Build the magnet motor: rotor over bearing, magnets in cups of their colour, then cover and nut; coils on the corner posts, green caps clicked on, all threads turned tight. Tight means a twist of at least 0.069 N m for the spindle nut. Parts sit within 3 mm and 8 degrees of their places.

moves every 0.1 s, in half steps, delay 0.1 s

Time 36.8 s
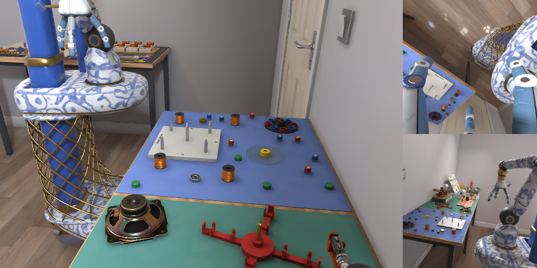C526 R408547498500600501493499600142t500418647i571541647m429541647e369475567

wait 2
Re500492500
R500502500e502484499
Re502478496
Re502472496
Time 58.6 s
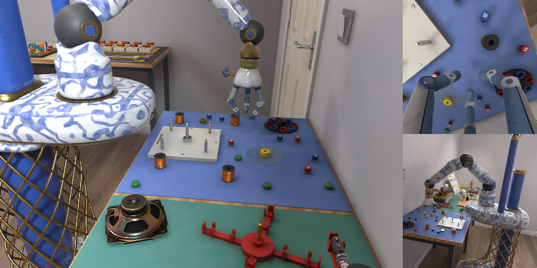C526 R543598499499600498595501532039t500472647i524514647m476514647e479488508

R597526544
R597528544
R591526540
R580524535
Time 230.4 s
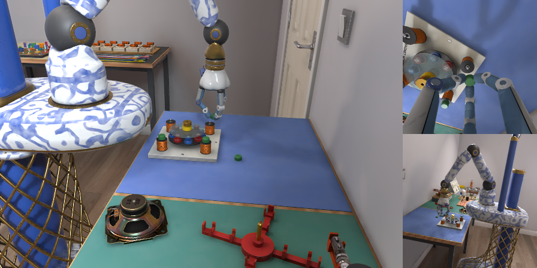C526 R510595488501600500599499490016t500484646i514508646m488507646e465465486

hold
Ri486491492m514493492
hold
R502502500
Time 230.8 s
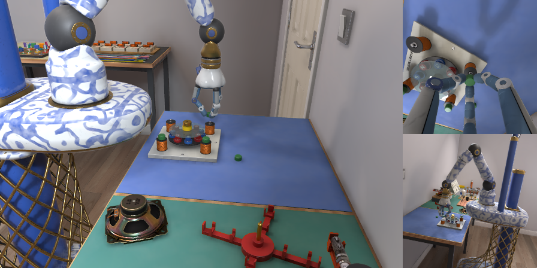C526 R509595489500600500599500490016t500484646i515508646m488507646e465465486

R502512500
R502522498
R500522498
R500516500
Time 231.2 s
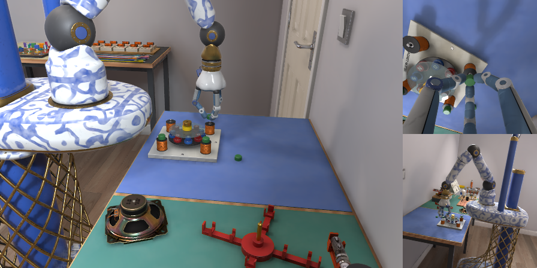C526 R509598489500600500599500490016t500484646i515508646m488507646e467467486

R500510500
R500508498
R500506500
hold
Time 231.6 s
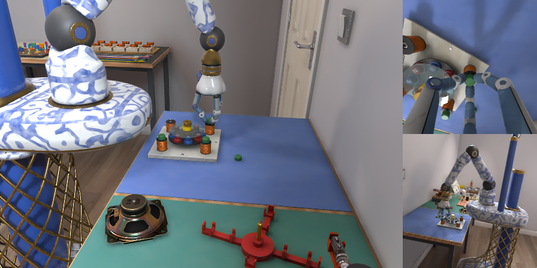C526 R509601489500600500599500490016t500484646i515508646m488507646e469469487

hold
Rt500509496i489492494m511495495
Rt500503499i496497498m504498498
Rt500499500i501500500m499500500
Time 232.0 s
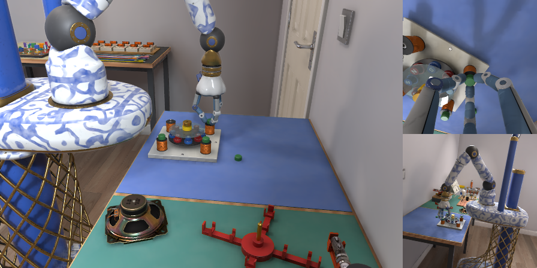C526 R509601489500600500599500490016t500484646i515508646m487508646e469469487

Rt500499500i501501500m499500500
Rt500498500i501501500m499501500
Rt500498500i502501500m498501500
Rt500495500i505503500m494504500
Rt500495500m493504500
hold
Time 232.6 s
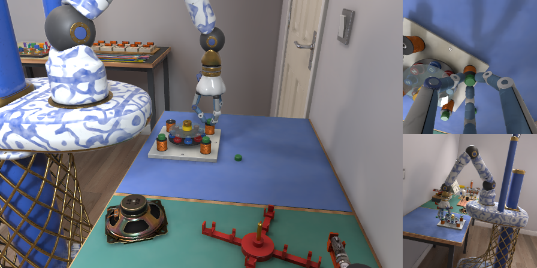C526 R509601489500600500599500490026t500479646i519511646m483510646e469469487

hold
R500496500t500499500
R502482500
R506470502
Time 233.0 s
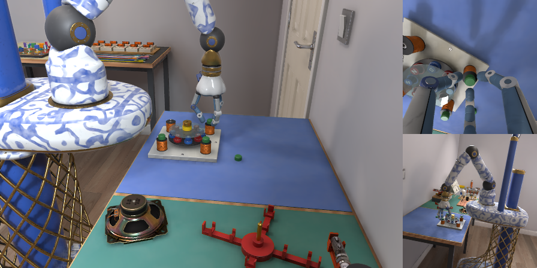C526 R509600489500600500599500490033t500476646i521512646m479512646e468468486

R522478499
R538492496
R528508496
R508518498
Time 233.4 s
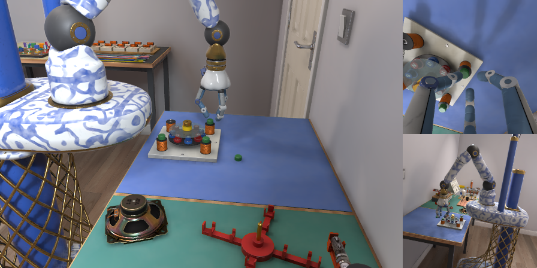C526 R515597489500600500599500490033t500476646i521512646m479512646e469468486

R500522500
R500524500t500499501
R502524500
R504522500t500496503
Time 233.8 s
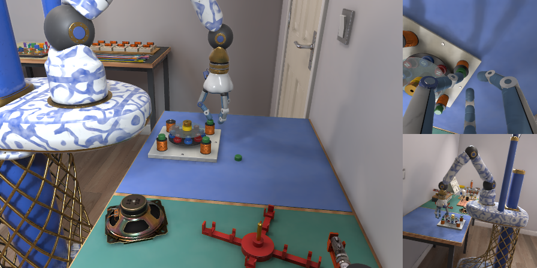C526 R514599489499600500599501490031t500478644i521512646m479512646e471470486

R504522500t500495504
Rt500495505i500500501
Rt500494505
Rt500493505
R504520500t500492505
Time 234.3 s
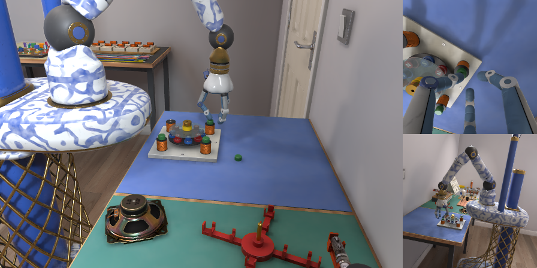C526 R514599489498600501599502490031t500479645i521512647m479512646e471470486

R504504500
R504490498t500491505
R509488479
R515492457t500497501
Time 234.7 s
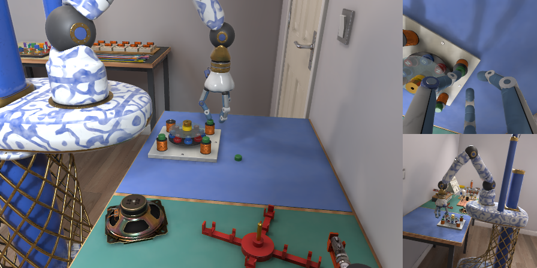C526 R516597487499600500599501490037t500470650i521512647m479512646e470468485

R526506434t500504498
R533522420t500505497
R535532414
R533534412e550528459
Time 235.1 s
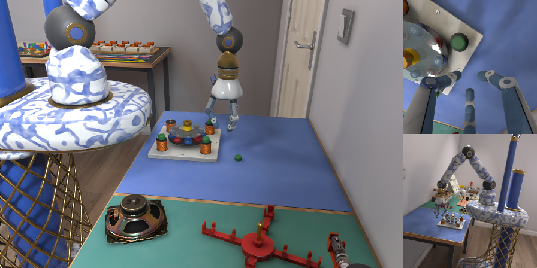C526 R522601470500600500599500490034t500475647i521512647m479512646e479471476

R531532420e546528461
R528530430
R521526445
R514520461
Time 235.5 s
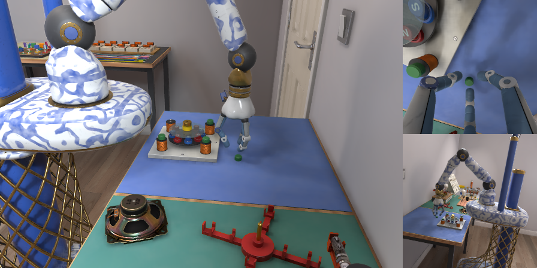C526 R528608455500600500599500490034t500475647i521512647m479513646e488477467

R507510482
hold
hold
hold
R500514500t500503500i497498500m502499501
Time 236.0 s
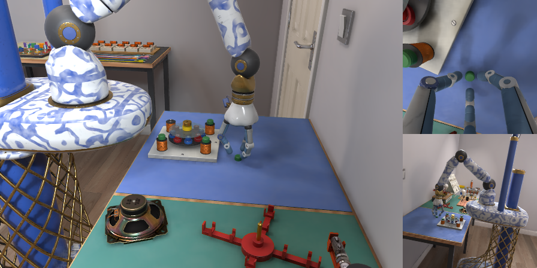C526 R529609452500600500599500490034t500475647i521512647m479513646e489478465

R500526500t500506500i495497500m504498501
R500520500m504498500
R500510502t500506500i495497500m505497500
Rt500506500i495497500m505497500
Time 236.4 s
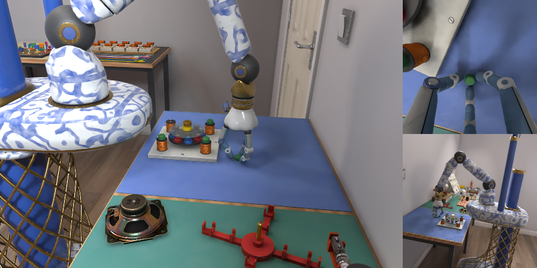C526 R529613452500600500599500490025t500480647i517510647m482511647e491481465

Rt500506500i495497500m505497500
Rt500506500i494497500m505497500
Rt500503498i495497497m505497497
Rt500508495i489494493m511494493
